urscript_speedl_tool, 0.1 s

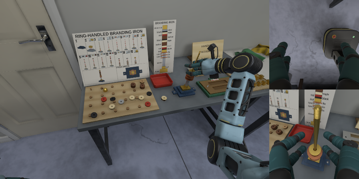R 287 354 512, -40 56 73, 87 -1 49, 39, tips 19 -27 131, 19 28 131, -19 28 131, -19 -27 131. L -402 514 37, 0 100 0, 98 0 21, 112, tips 19 66 131, 19 -66 131, -19 -66 131, -19 66 131. Base. Head -12 45. Camera 1302, 0 71 71, 100 0 0

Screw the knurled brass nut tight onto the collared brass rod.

speedl(in_tool([-0.004, -0.007, 0.007, 1.62, 0.02, -1.01]), a=5) # right
rq_move(166) # right
set_thumb([0.000, 0.000, 0.000]) # right
set_index([0.000, 0.000, 0.000]) # right
set_middle([0.000, 0.000, 0.000]) # right
set_ring([0.000, 0.000, 0.000]) # right
speedl(in_tool([0.002, 0.004, -0.001, 0.00, 0.00, 0.00]), a=5) # left
rq_move(0) # left
set_thumb([0.000, 0.000, 0.000]) # left
set_index([0.000, 0.000, 0.000]) # left
set_middle([0.000, 0.000, 0.000]) # left
set_ring([0.000, 0.000, 0.000]) # left
set_base([0.000, 0.000, 0.00])
set_head([0.00, 0.00])
